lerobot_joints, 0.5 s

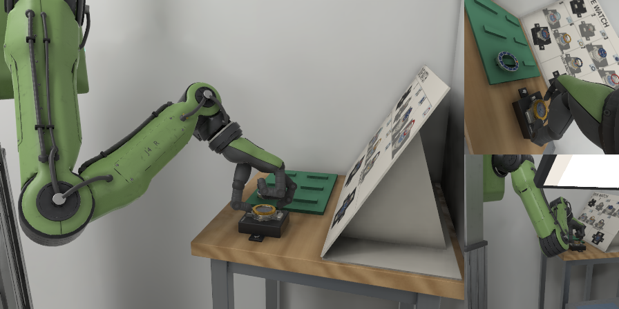R joints -11 33 136 -95 23, 377 -333 31, -8 -33 -94, 97 -25 0, 28, tips 17 17 107, 16 76 107, 6 43 71, -10 41 63. Torso joints 715. Base. Camera 58 -939 331, 38 89 -27, 92 -40 -3
{"j1.pos": -11.4, "j2.pos": 33.3, "j3.pos": 135.6, "j4.pos": -94.6, "j5.pos": 23.0, "grip.pos": 30, "thumb_x.pos": 16.5, "thumb_y.pos": 16.6, "thumb_z.pos": 106.7, "index_x.pos": 16.5, "index_y.pos": 76.5, "index_z.pos": 107.4, "middle_x.pos": 6.4, "middle_y.pos": 43.4, "middle_z.pos": 71.4, "ring_x.pos": -10.4, "ring_y.pos": 40.8, "ring_z.pos": 63.4, "t1.pos": 714.7, "forward.pos": 0.0, "left.pos": 0.0, "turn_left.pos": 0.0}

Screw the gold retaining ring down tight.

{"j1.pos": -27.2, "j2.pos": 45.2, "j3.pos": 137.3, "j4.pos": -63.9, "j5.pos": -0.4, "grip.pos": 30, "thumb_x.pos": 16.1, "thumb_y.pos": 17.1, "thumb_z.pos": 106.6, "index_x.pos": 16.7, "index_y.pos": 76.4, "index_z.pos": 107.4, "middle_x.pos": 6.4, "middle_y.pos": 43.4, "middle_z.pos": 73.9, "ring_x.pos": -10.4, "ring_y.pos": 40.6, "ring_z.pos": 65.2, "t1.pos": 714.7, "forward.pos": 0.0, "left.pos": 0.0, "turn_left.pos": 0.0}
